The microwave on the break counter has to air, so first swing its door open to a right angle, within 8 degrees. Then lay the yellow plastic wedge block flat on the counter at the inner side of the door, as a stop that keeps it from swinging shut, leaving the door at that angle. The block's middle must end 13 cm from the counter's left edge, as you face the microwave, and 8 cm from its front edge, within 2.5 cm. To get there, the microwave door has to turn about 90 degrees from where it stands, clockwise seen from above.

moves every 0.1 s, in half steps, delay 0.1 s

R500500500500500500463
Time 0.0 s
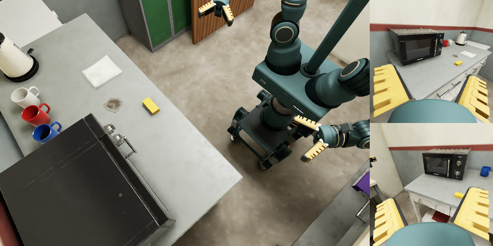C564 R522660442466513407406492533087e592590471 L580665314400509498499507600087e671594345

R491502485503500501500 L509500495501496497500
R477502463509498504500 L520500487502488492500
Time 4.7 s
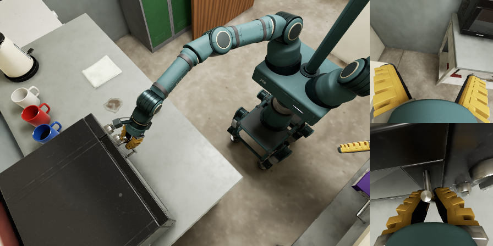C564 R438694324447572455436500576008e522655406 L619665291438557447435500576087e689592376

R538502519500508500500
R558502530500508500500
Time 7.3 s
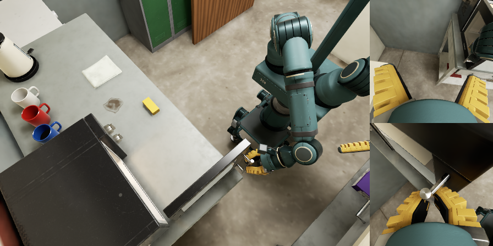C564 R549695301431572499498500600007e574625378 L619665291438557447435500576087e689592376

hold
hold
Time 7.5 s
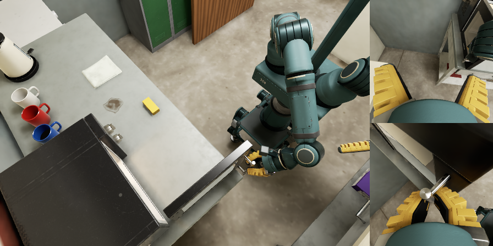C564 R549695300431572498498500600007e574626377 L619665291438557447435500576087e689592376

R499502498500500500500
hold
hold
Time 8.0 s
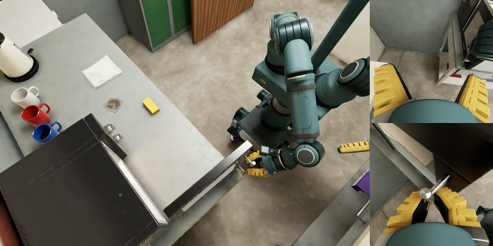C564 R549695300431572498498500600007e575626377 L619665291438557447435500576087e689592376

hold
hold
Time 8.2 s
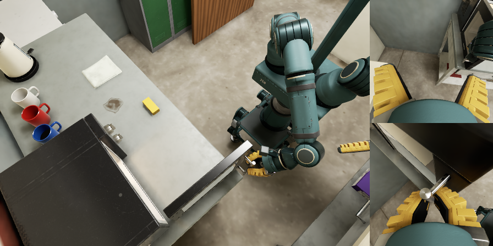C564 R549695300431572498498500600007e575626377 L619665291438557447435500576087e689592376

hold
hold
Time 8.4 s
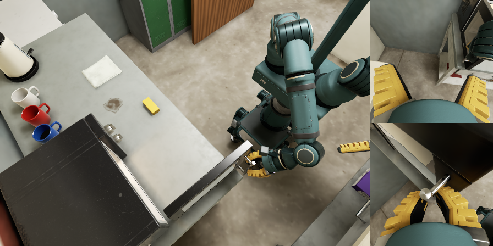C564 R549695300431572498498500600023e575626377 L619665291438557447435500576087e689592376

hold
R503498501
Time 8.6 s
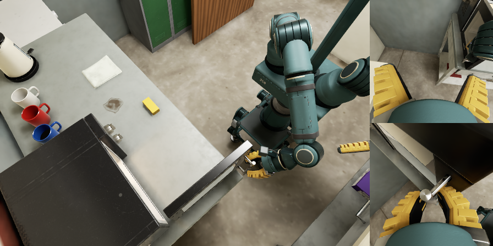C564 R549695300431572498498500600023e574626377 L619665291438557447435500576087e689592376

R513498502
R529498506
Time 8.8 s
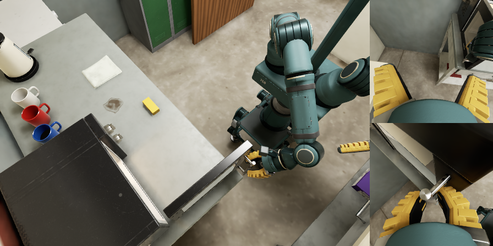C564 R549695300431572498498500600023e575626377 L619665291438557447435500576087e689592376

R549500519501500502500
R563500534
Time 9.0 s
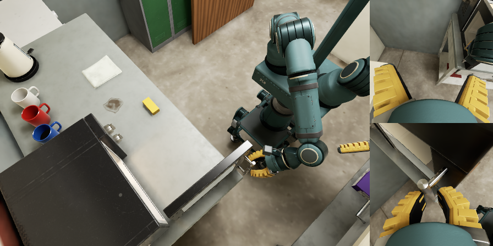C564 R553695301431572498498500600023e576625377 L619665291438557447435500576087e689592376

R557500547500488500500
R543502558501474497500
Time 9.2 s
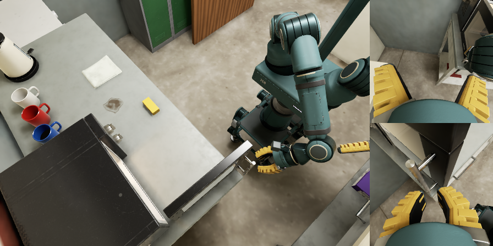C564 R560695305430572498497500600023e578622379 L619665291438557447435500576087e689592376

R518504567501466497500
R500506568501464497500
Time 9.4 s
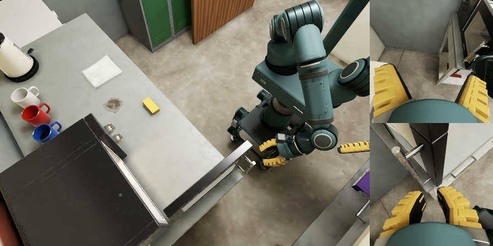C564 R564695312432572490485500599023e578617384 L619665291438557447435500576087e689592376

R484506566502464499500
R472508562502466499500
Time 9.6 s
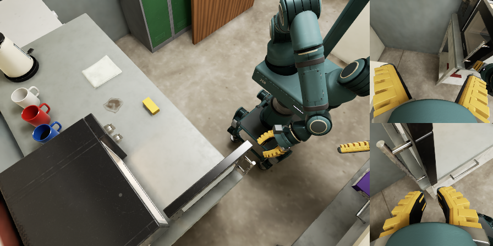C564 R564696319434573480471500596023e576611391 L619665291438557447435500576087e689592376

R460510557501466497500
R454510552501464497500 L500500500
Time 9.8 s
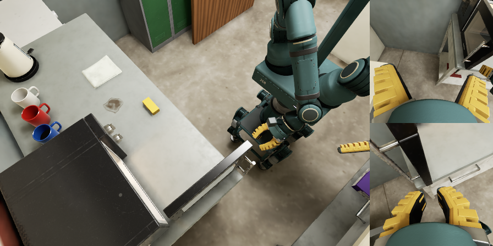C564 R560697326437573472459500591023e573606398 L619665291438557447435500576087e689592376

R451508547502464499500
R447508544502466499500
